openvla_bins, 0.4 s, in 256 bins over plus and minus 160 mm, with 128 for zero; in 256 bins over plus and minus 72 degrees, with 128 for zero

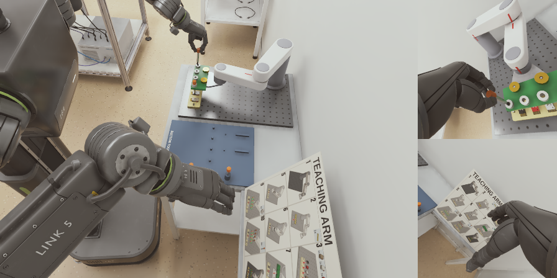R -17 105 477, -3 57 82, 100 -3 5, 81, tips 13 -10 103, 18 89 104, 3 90 105, -11 90 102, -24 88 86. L -40 -338 989, -2 57 82, -97 19 -15, 6, tips 13 -30 104, 20 -49 105, 5 -47 106, -9 -35 48, -18 -35 43. Base. Camera 807, 2 -57 -82

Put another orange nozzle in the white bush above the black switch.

128 128 128 128 128 128 255 128 128 128 128 128 128 128 128 128 128 128 128 128 128 128 130 131 135 128 128 128 0 128 128 128 128 128 128 128 128 128 128 128 128 128 128 128 128 128 128
